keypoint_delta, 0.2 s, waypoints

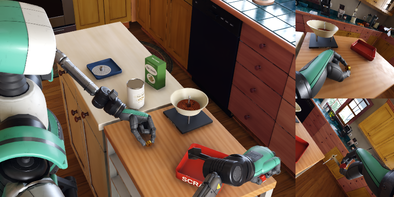R 290 725 629, 42 90 12, 60 -38 70, 10, tips 17 33 124, 23 59 126, 6 56 125, -10 43 56, -22 41 51. L 3 903 938, 32 60 -73, -92 0 -40, 8, tips 17 -30 124, 16 -62 125, 7 -45 63, -10 -43 56, -22 -42 51. Base. Camera 922, 0 61 79, 100 0 0

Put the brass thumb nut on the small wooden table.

R500500500506496508494503493t503527490i497483493m499488493r500500500l500500500 L500499499508501506493501499t499500500i500501500m500500500r500500500l501501500 B500500500
